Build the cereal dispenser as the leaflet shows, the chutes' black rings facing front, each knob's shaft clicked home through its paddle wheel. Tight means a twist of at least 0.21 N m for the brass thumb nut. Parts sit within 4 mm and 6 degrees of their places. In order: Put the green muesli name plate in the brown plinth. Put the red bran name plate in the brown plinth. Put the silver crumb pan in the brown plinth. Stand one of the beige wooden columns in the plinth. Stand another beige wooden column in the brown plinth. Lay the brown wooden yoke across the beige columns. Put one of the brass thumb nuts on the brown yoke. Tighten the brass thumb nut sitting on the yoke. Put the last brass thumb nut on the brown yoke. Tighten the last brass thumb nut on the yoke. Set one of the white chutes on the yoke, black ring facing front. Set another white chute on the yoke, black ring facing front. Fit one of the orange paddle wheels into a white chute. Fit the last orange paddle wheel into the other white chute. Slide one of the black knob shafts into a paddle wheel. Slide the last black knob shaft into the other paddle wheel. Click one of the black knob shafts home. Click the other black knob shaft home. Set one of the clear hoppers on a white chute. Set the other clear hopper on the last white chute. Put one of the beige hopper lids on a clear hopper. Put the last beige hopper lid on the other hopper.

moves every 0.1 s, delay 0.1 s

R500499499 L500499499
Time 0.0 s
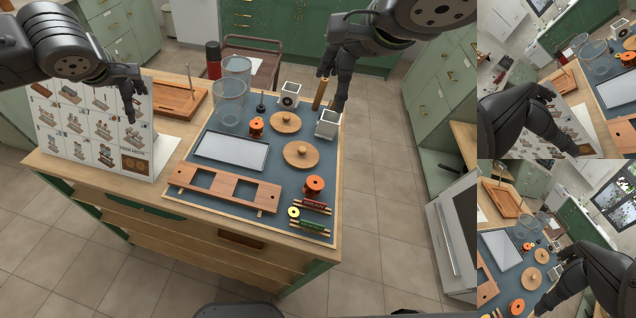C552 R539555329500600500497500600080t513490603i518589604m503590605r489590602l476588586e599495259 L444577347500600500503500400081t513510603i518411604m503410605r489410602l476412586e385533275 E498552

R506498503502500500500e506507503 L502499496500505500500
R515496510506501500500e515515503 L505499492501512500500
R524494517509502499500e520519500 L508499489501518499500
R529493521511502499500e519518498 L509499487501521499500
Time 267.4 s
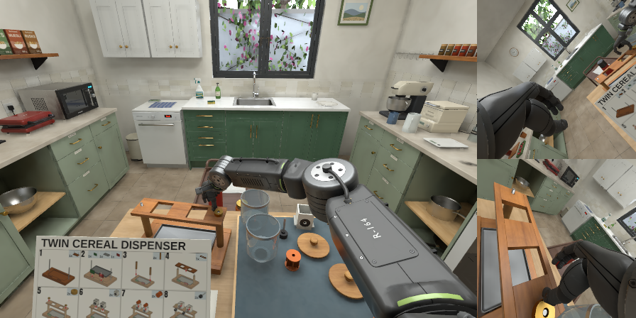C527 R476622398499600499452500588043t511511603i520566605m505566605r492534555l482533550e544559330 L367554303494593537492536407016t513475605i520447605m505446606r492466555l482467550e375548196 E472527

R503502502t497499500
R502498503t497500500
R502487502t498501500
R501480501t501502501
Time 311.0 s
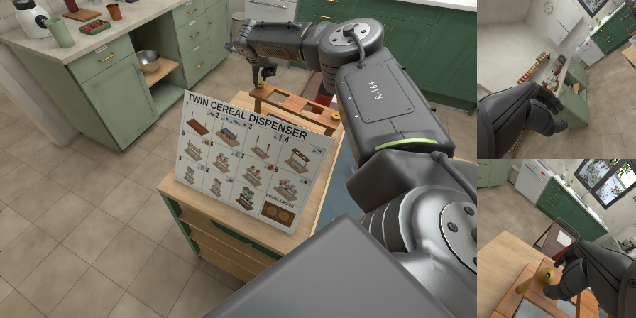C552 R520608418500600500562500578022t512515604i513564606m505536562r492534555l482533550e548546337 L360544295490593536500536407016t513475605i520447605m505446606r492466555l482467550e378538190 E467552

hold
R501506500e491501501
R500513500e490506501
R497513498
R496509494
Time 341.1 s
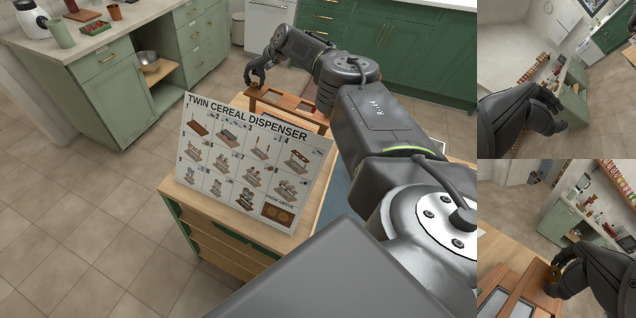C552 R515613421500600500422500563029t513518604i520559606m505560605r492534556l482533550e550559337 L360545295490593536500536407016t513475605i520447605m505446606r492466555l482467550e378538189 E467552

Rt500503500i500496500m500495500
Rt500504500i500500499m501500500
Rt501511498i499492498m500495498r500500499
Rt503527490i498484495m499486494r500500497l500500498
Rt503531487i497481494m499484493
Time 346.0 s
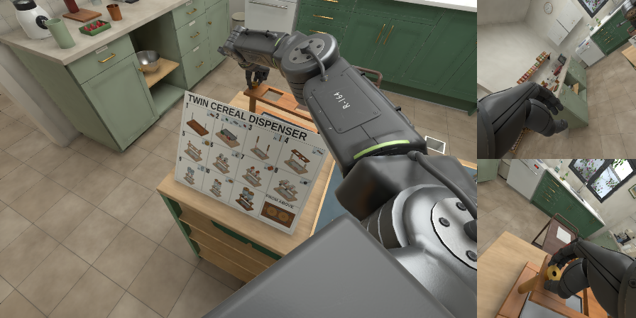C552 R515613421500600500569500573023t513520604i523555606m507557605r491537546l482535543e534552337 L360545295490593536500536407016t513475605i520447605m505446606r492466555l482467550e378538189 E467552

Rt501499500i499502500m500502500
R501499498t501498500i499502500m500502500
Rt500494500i499507500m500506500r500500501l500500501
Rt500493500i498509500m499508500r500497503l501497503
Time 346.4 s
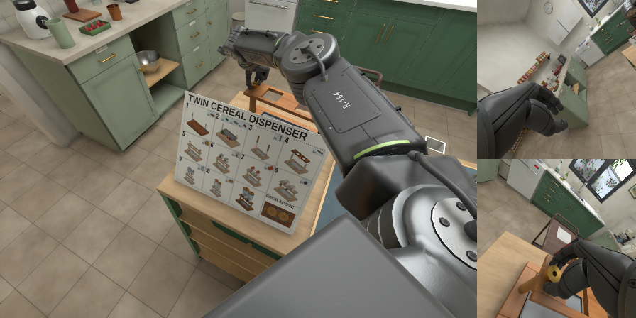C552 R515613421500600500569500573031t513517604i522560606m507561605r491537547l482535543e534552337 L360545295490593536500536407016t513475605i520447605m505446606r492466555l482467550e378538189 E467552

Rt499495500i498507500m499505500r500499503l500499503
Rt500498500i499502500r500499506l500499505
Rr500499504l500499504
Rt500501500r500500503l501499503
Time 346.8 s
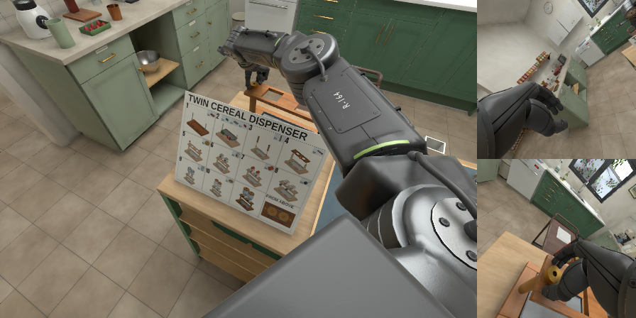C552 R515613421500600500569500573041t513512604i521566606m506566606r491534553l482533548e534552337 L360545295490593536500536407016t513475605i520447605m505446606r492466555l482467550e378538189 E467552

Ri499500500r500500502
Rl501500501
Rl500500501
Rr500500501
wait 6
R502491499
R502484499
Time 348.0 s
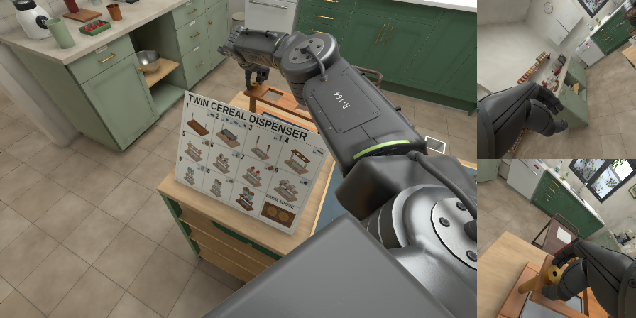C552 R515612421500600500569500573040t513513604i520566606m506566606r491534555l482533550e534552337 L360545295490593536500536407016t513475605i520447605m505446606r492466555l482467550e378538189 E467552

R501484499500500499500
R501489498500497499500
R501494498500483500500
R502498498500466500500
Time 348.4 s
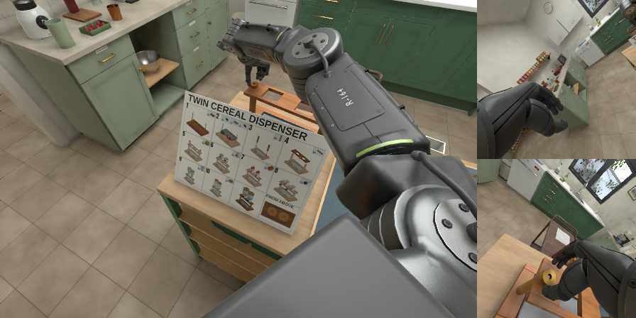C552 R515609422500600500565500576040t513513604i520566606m506566606r491534555l482533550e536549337 L361545295490593536500536407016t513475605i520447605m505446606r492466555l482467550e378538189 E467552

R502499498500453500500e551486499
R502499498500447501500
R501499498500445501500
R501499498500444501500
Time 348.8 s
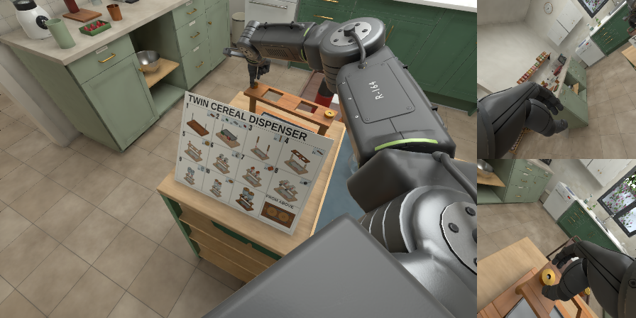C552 R515609421501600499517501598040t513513604i520566606m506566606r491534555l482533550e552546337 L360545295490593536500536407016t513475605i520447605m505446606r492466555l482467550e378538189 E467552

R501499498500444501500
R501498499501444501500
R501498500501444501500
R502498501502446501500
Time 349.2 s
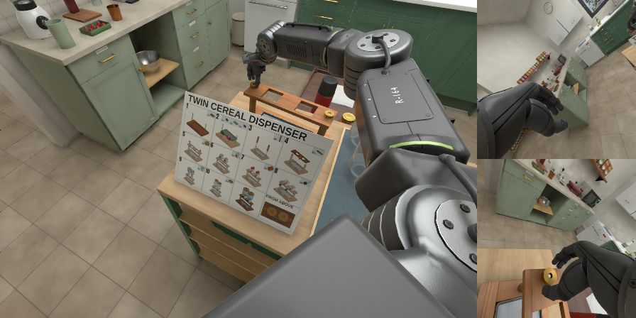C552 R515609421501600498457502590040t513513604i520566606m506566606r491534555l482533550e559551336 L360545295490593536500536407016t513475605i520447605m505446606r492466555l482467550e378538189 E467552

R501500500502460502500
R501502498
R500504498
R501507498
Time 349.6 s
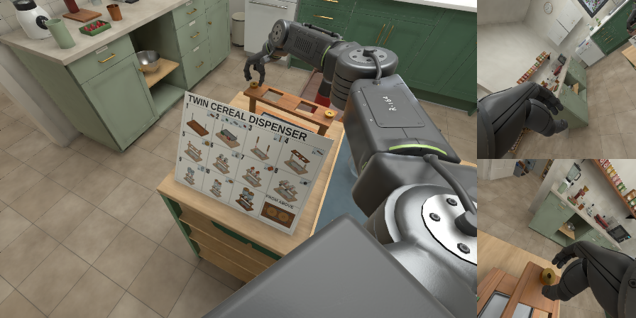C552 R515610421500600500429500571040t513513604i520566606m506566606r491534555l482533550e556556336 L360545295490593536500536407016t513475605i520447605m505446606r492466555l482467550e378538189 E467552

R501510498
R501511498
R501508498
hold
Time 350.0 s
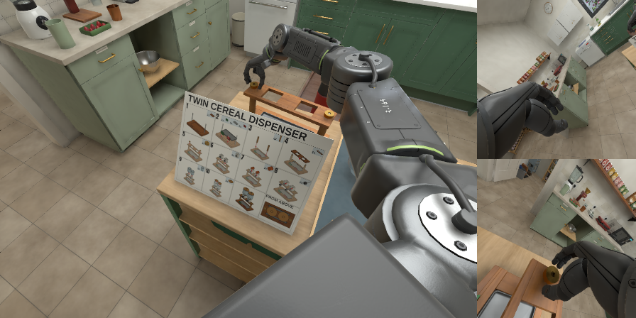C552 R515613421500600500429500570040t513513604i520566606m506566606r491534555l482533550e555558336 L360545295490593536500536407016t513475605i520447605m505446606r492466555l482467550e378538189 E467552

hold
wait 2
Rt499505500i500494500m499494500
hold
Rt500505500i500494500m500494500
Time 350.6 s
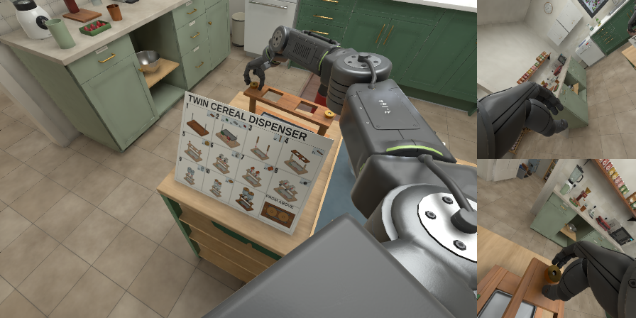C552 R515613421500600500429500570035t513515605i520562606m505563606r491534555l482533550e555558336 L360545295490593536500536407016t513475605i520447605m505446606r492466555l482467550e378538189 E467552

Rt500504500i500493500m500494500
Rt500504500i500493500m500494500
Rt500504500i500499499m500497500
Rt501508498i499493498m500495498
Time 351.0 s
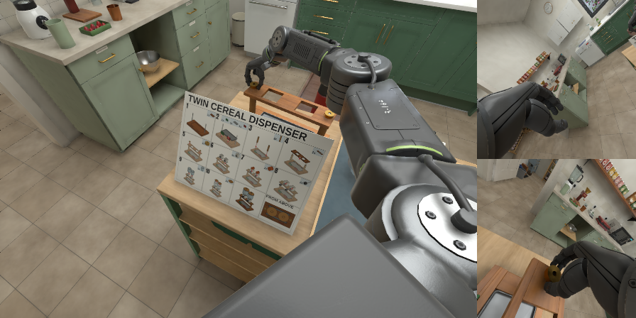C552 R515613421500600500429500570025t512519605i520558606m505557606r491534555l482533550e555558336 L360545295490593536500536407016t513475605i520447605m505446606r492466555l482467550e378538189 E467552

Rt503525491i498484495m500488494r500500498l501500498
Rt505538481i497476491m499480490
Rt506541477i497474489m499478489r500500498
Rt506541477i496473489m499478489r500500498l501500498
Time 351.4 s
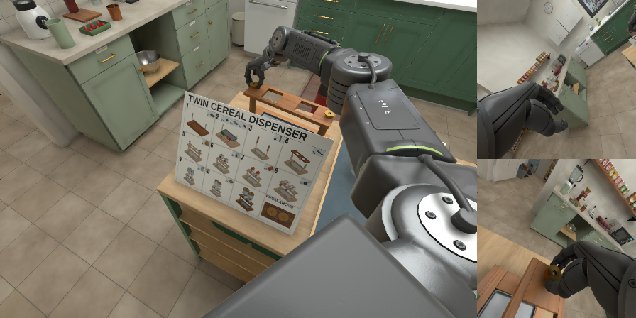C552 R515613421500600500429500570021t513522604i518557606m503555605r492534553l482533548e555558336 L360545295490593536500536407016t513475605i520447605m505446606r492466555l482467550e378538189 E467552

Rr500500498
Rt504538480i499473490m501481491r500500498l500500498
R500499497t504539479m499480490r500500498l500500498
Rt505541477i494475489m498479489r500500498
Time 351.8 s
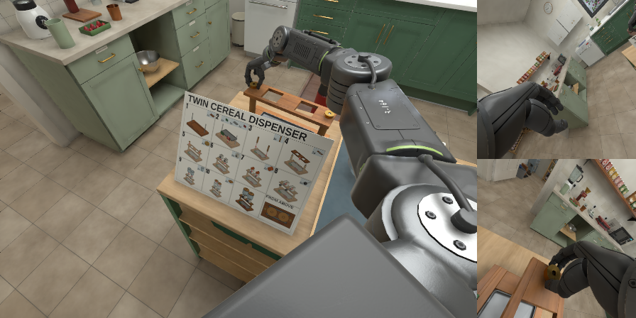C552 R515613421500600500429500570020t511522604i524555606m508556605r492534551l482533546e555558336 L360545295490593536500536407016t513475605i520447605m505446606r492466555l482467550e378538189 E467552

Ri492476489m496477488r500500498l500501498
Rt511541477r500501498
R502499499500504500500
R501499499500511500500t511539480i497476490m501480490r500501498l500501499
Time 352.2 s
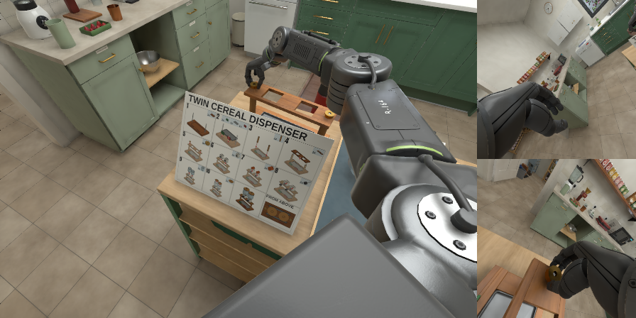C552 R515613421500600500429500571020t510522604i520556606m503555605r492535548l482534544e555558336 L360545295490593536500536407016t513475605i520447605m505446606r492466555l482467550e378538189 E467552

R501499499500517500500t508532485i497480492m501484492l500501499e508489499
R501499498500521500500t506531486m500485493r500501499
R500499497500522500500t504536483i500477491m498483492l500501499
R500499497500523500500t504534485i497479492m499485493
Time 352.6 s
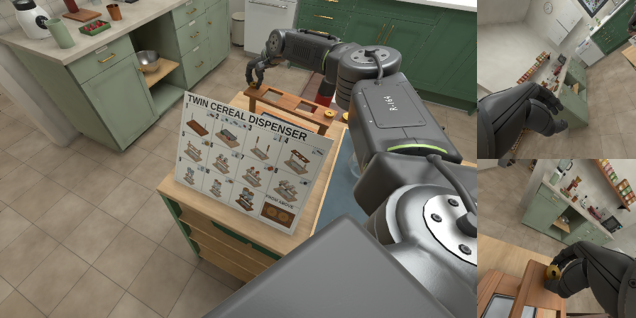C552 R515613421500600500445500584021t513522604i520557606m506555605r492536547l482535543e558554335 L360545295490593536500536407016t513475605i520447605m505446606r492466555l482467550e378538189 E467552

R500499497500523500500t505537482i497477491m499483492
R500499498500523500500t506540478i498474489m499481490
R500499498500523500500t507542476i497473488m498480489
R500499498501524500500m500481490
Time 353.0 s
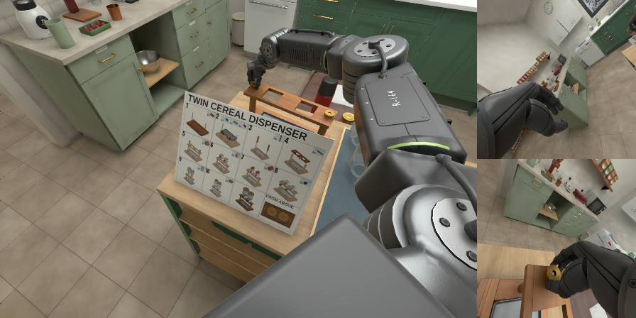C552 R515613421500600500468500595021t513522604i518557606m504554604r492536547l482535542e558550336 L360545295490593536500536407016t513475605i520447605m505446606r492466555l482467550e378538189 E467552

R500499498501524500500t506538480i498475490m500483492
R498499497500524500500t506542476i497474489m496480491e486492502
R498499497500523500500m497480490
R498498498500523500500t511540477i490475489m500483492
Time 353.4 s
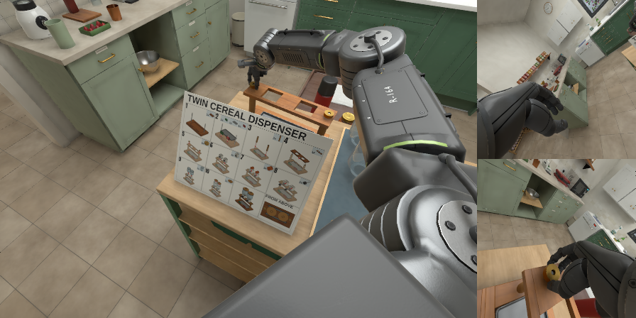C552 R515613421500600500494500600016t508524603i523556606m500550604r492536547l482535542e555548336 L360545295490593536500536407016t513475605i520447605m505446606r492466555l482467550e378538189 E467552

R499498499500523500500i493473488m504487493
R499498499500523500500
R499499499500523500500i495471487
R499499499500524499500
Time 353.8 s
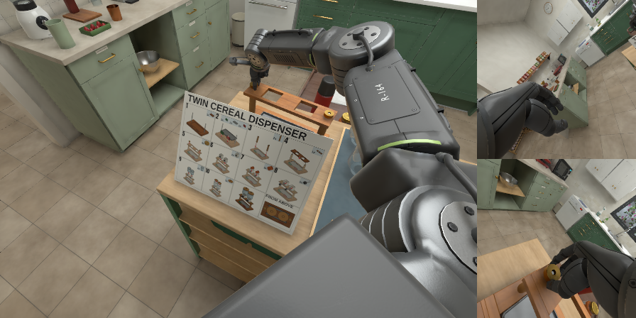C552 R515613421500600500519500598018t511523604i522557606m501550604r492536547l482535542e551547337 L360545295490593536500536407016t513475605i520447605m505446606r492466555l482467550e377538190 E467552

R498499499500524499500
R498499500500524499500
R498499500500523500500
R499499500500523500500
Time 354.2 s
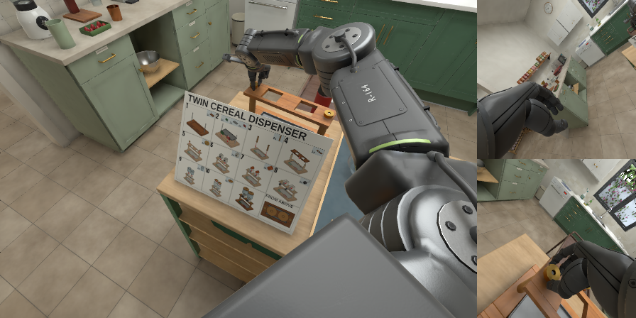C552 R515613421500600500544500590017t510523604i522556606m501551604r492536547l482535542e544548338 L360545296490593536500536407016t513475605i520447605m505446606r492466555l482467550e378538190 E467552

R499499500500523500500t511541476i494471486
R499499500500524500500
R499499500500520500500
hold
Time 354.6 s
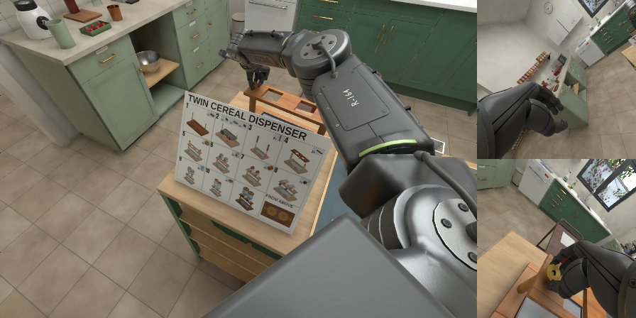C552 R515613422500600500564500576018t510523604i521556606m501551604r492536547l482535542e536552338 L360545296490593536500536407016t513475605i520447605m505446606r492466555l482467550e378538190 E467552

hold
hold
hold
hold
